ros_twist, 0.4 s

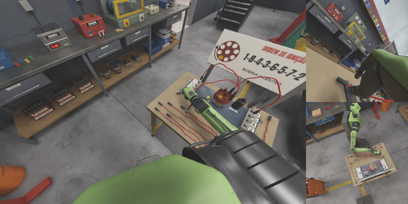R 498 -396 91, 47 -23 -85, 88 6 47, 11, tips 15 28 125, 15 64 126, 7 43 75, -10 40 66. Base. Head -18 56. Camera 117 -22 698, 53 -17 -83, -31 -95 0

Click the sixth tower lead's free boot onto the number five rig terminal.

twist: {linear: {x: 0.085, y: -0.051, z: -0.059}, angular: {x: 0.22, y: -0.05, z: -0.33}}
gripper: {position: 0.009}
thumb: {thumb_x: 0.000, thumb_y: 0.004, thumb_z: -0.001}
index: {index_x: 0.001, index_y: -0.004, index_z: 0.000}
middle: {middle_x: 0.000, middle_y: 0.000, middle_z: 0.000}
ring: {ring_x: 0.000, ring_y: 0.000, ring_z: 0.000}
cmd_vel: {linear: {x: 0.000, y: 0.000}, angular: {z: 0.000}}
head: {pan: 0.00, tilt: 0.00}
